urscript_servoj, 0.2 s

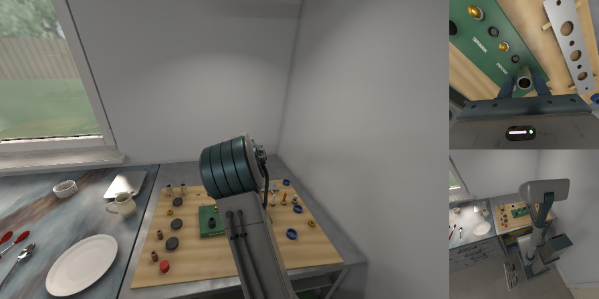R joints -33 30 -52 103 27 60 91, 543 -49 1000, 1 0 -100, 87 -49 1, 42. Torso joints 501. Base. Camera 14 137 1539, 87 -13 -48, -14 -99 0
servoj([-0.5752, 0.5199, -0.8990, 1.8012, 0.4713, 1.0422, 1.5814])
rq_move(158)
set_torso([0.501])
set_base([0.000, 0.000, 0.0000])

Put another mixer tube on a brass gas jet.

servoj([-0.5835, 0.5055, -0.9095, 1.7875, 0.4563, 1.0655, 1.5933])
set_base([0.000, 0.000, 0.0001])
